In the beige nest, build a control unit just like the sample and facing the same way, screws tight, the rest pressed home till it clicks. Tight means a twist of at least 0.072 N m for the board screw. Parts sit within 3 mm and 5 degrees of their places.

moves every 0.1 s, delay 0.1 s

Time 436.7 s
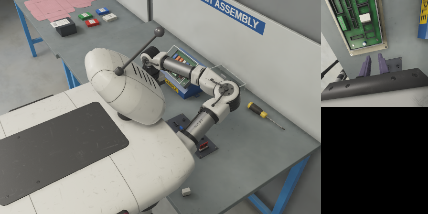C543 R489736518500600501583499555021e555681460

R546501454
R547501454
R547503454
R545507455e523515438
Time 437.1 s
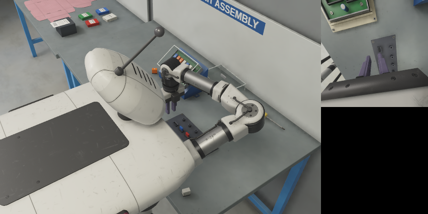C543 R509737499500600501583499555021e570682436

R538515462e517519447
R529521471
R517519483
R507512493499500500500
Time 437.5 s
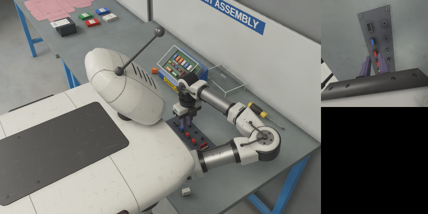C543 R524744484500600501583500555021e578689412

hold
R501502500
hold
hold
hold
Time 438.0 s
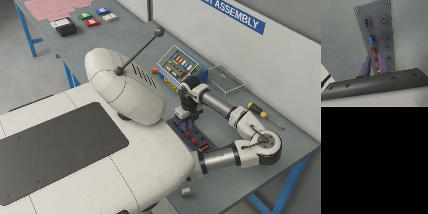C543 R525746483500600500583500555021e579691410

R499512500500502500500
R499522500500504500500
R500523500
R500517500500501500500
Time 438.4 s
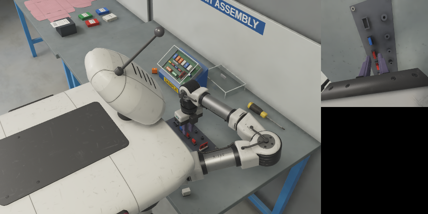C543 R525752483500600500585500552021e579693410

R500510499
R500504499
R500501500
hold
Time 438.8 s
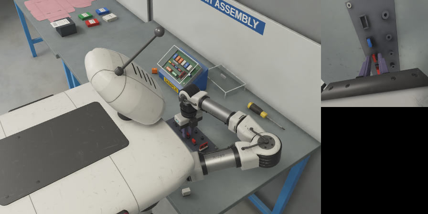C543 R525756483500600500585500552021e579695411

hold
R500500500500500500479
hold
hold
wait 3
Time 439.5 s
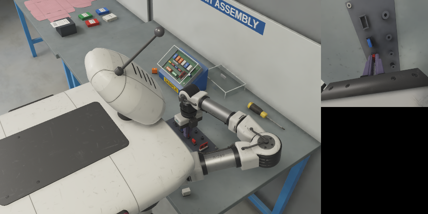C543 R525756483500600500585500552006e580695411

hold
hold
R500495500
R500486500
R496476505
